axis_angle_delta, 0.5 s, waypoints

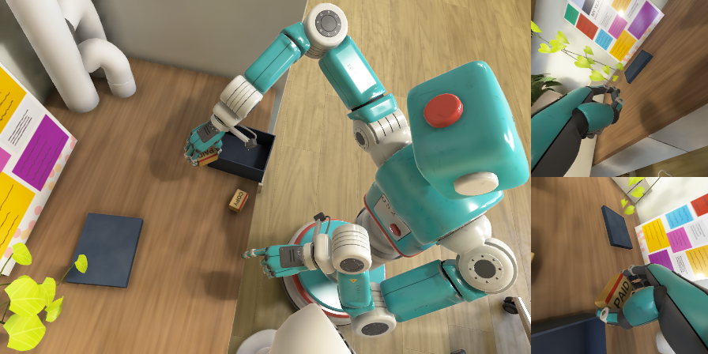R 392 -293 87, 0 0 -100, 100 3 0, 40, tips 10 6 82, 14 56 83, 3 57 83, -9 52 80, -18 51 72. L 390 -36 106, 28 -13 -95, -86 41 -31, 0, tips 22 -52 62, 19 -73 80, 4 -26 42, -6 -25 39, -15 -25 36. Camera 537 60 725, -33 -35 -88, -87 48 13

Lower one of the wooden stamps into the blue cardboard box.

right position: -9.0 0.2 0.0; rotation: 0.01 -0.02 -1.00 15.7; gripper: 2.5; thumb: 0.1 2.2 -0.5; index: -0.1 -1.3 -0.2; middle: 0.0 -0.9 -0.2; ring: 0.1 -0.1 0.0; little: 0.0 0.0 0.0
left position: 0.0 0.0 0.0; thumb: 0.0 -0.1 0.0; middle: 0.0 -0.1 0.0; ring: 0.0 0.0 0.1; little: 0.0 0.0 0.0
